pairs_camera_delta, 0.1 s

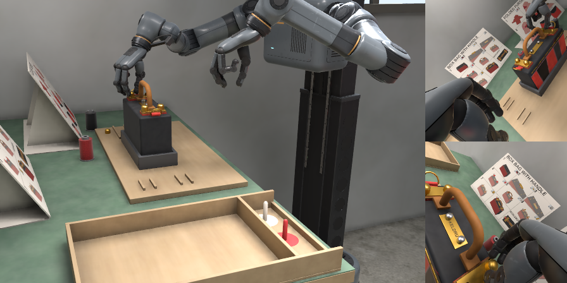R -256 -162 1478, -1 94 34, -67 24 -70, 19, tips 18 30 123, 25 65 124, 6 66 125, -14 43 56. L 47 -153 1172, 0 95 32, 100 -1 3, 22, tips 17 -27 124, 25 -66 125, 6 -66 125, -13 -41 66. Base. Camera 519, 1 -95 -32

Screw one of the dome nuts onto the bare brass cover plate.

R: position x=+0 y=+0 z=-1 rotation rx=-0.3 ry=-26.0 rz=-9.4 grip=+1 thumb thumb_x=+0 thumb_y=+0 thumb_z=+0 index index_x=+0 index_y=+0 index_z=+0 middle middle_x=+0 middle_y=-1 middle_z=+0 ring ring_x=+0 ring_y=+0 ring_z=+2 | L: position x=+1 y=+1 z=-1 rotation rx=+0.0 ry=+0.0 rz=+0.0 grip=+1 thumb thumb_x=+0 thumb_y=+0 thumb_z=+0 index index_x=+0 index_y=+0 index_z=-1 middle middle_x=+0 middle_y=+0 middle_z=+0 ring ring_x=+0 ring_y=+0 ring_z=+0
